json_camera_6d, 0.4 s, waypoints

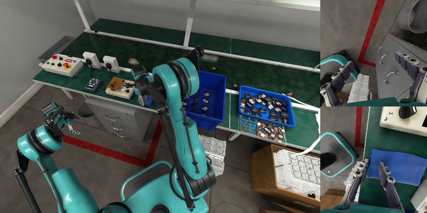R -112 -38 922, 0 54 84, 31 -80 51, 31. L -599 144 1015, 13 51 85, -31 -79 52, 116. Camera 1524, 0 -55 -84
{"right": {"position": [-0.112, -0.038, 0.922], "rotation": [-0.949, -0.267, 0.167, 0.315, -0.799, 0.512], "gripper": 0.031}, "left": {"position": [-0.599, 0.144, 1.015], "rotation": [-0.940, 0.336, -0.054, -0.313, -0.793, 0.522], "gripper": 0.116}}

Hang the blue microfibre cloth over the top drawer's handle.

{"right": {"position": [-0.110, -0.042, 0.928], "rotation": [-0.949, -0.268, 0.166, 0.315, -0.793, 0.521], "gripper": 0.011}, "left": {"position": [-0.599, 0.144, 1.015], "rotation": [-0.940, 0.336, -0.054, -0.313, -0.793, 0.522], "gripper": 0.116}}
